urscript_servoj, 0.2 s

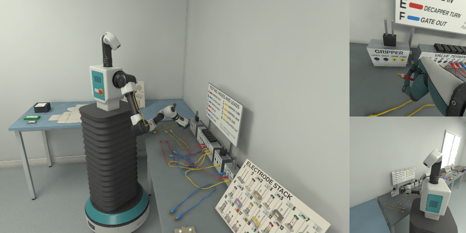R joints -16 33 116 -1 -66 89, 403 -403 83, 37 21 -90, 48 -88 0, 1, tips 18 34 106, 19 56 107, 7 45 62, -10 43 55, -22 42 51. Torso joints 419. Base. Camera -969 -1389 846, 73 58 -37, 63 -77 4
servoj([-0.2856, 0.5782, 2.0295, -0.0227, -1.1494, 1.5593])
rq_move(252)
set_thumb([0.018, 0.034, 0.106])
set_index([0.019, 0.056, 0.107])
set_middle([0.007, 0.045, 0.062])
set_ring([-0.010, 0.043, 0.055])
set_little([-0.022, 0.042, 0.051])
set_torso([0.419])
set_base([0.000, 0.000, 0.0000])

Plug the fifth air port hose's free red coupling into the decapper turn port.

servoj([-0.2852, 0.5787, 2.0306, -0.0229, -1.1550, 1.5584])
rq_move(255)
set_thumb([0.020, 0.044, 0.102])
set_index([0.021, 0.048, 0.103])
set_middle([0.007, 0.046, 0.062])
set_ring([-0.010, 0.042, 0.055])
set_little([-0.021, 0.043, 0.050])
set_base([0.000, 0.000, 0.0004])
